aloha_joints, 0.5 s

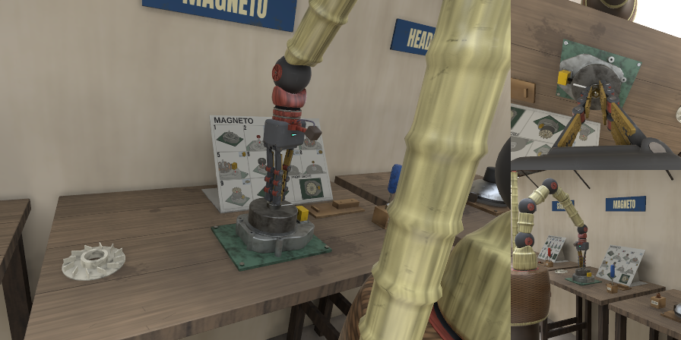R joints -25 6 33 103 0 37 -14, 471 202 131, 0 -1 -100, -63 77 -1, 16. Torso joints 268. Base. Camera -219 340 405, 95 -11 -30, -8 -99 10
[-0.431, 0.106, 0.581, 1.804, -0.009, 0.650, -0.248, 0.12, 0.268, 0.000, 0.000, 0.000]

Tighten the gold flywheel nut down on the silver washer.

[-0.440, 0.112, 0.580, 1.795, 0.002, 0.658, 0.812, 0.05, 0.268, 0.000, 0.000, 0.000]
